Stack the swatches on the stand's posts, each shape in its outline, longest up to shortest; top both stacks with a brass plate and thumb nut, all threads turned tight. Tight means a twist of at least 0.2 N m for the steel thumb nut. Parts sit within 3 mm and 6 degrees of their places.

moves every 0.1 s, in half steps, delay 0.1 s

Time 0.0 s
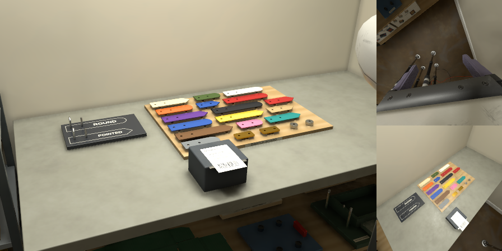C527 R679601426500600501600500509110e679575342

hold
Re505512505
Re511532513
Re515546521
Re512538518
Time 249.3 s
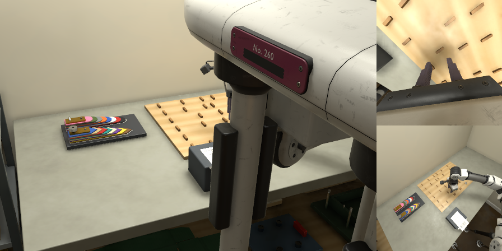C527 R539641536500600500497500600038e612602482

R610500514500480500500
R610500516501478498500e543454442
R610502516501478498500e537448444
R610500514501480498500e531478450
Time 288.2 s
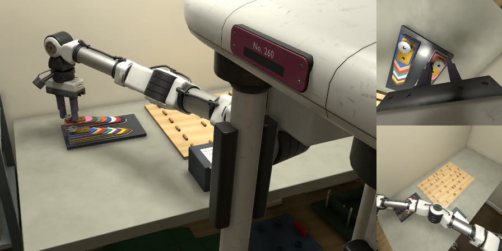C527 R408646538500600500403500524035e485603493

R500500500500406500500
R500500500500424500500
R500502500500456500500
R500500500500484500500
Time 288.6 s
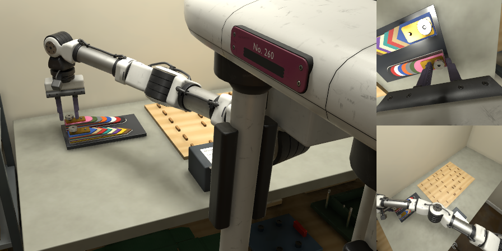C527 R408646538500600500407500463035e485602494

hold
R500500500500500500480
hold
hold
hold
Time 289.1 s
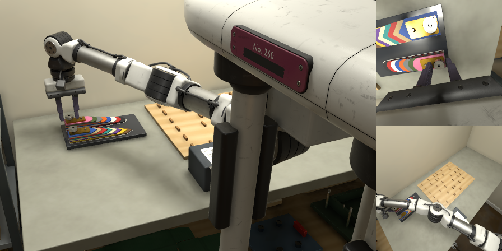C527 R408646538500600500408500460035e486602494

hold
hold
R500500500500504500500
R500500500500528500500
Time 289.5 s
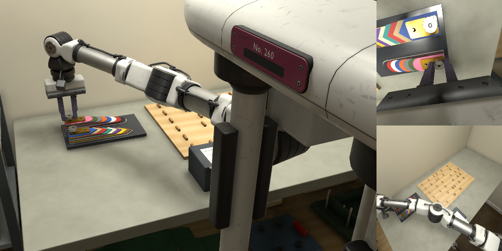C527 R408646538500600500408500461025e486602494

R500500500500558500500
R498500499500584500500
R498500499500600500500
R498500499502608501500
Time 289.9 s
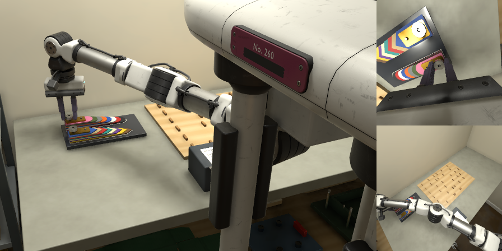C527 R409646538500600500400501505025e485603493

R498500499502610501500
R498500499500610500500e499500498
R498500499500610500500
R498500499502610501500
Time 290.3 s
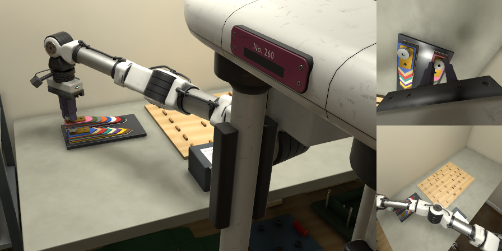C527 R409647538501600500433501574025e485603493

R498500499502610501500
R498500501502610501500
R498500501502610501500
R498500501502610501500e500500500
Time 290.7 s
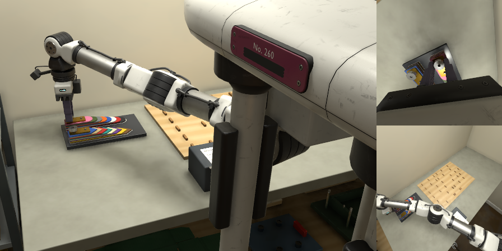C527 R409647538501600499505501600025e484605493

R498500501502610501500
R498500501502610501500
R498498501502610501500
R498498501502610501500
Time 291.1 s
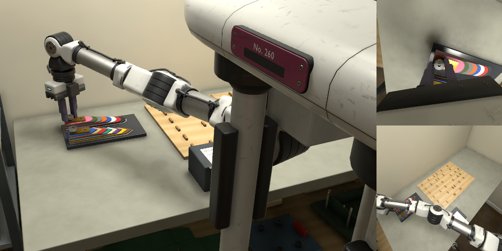C527 R409647538500600499574500567025e484606492

R498498501502610501500
R497498503502610501500
R497498503502610499500
R497498503502610499500e497496495
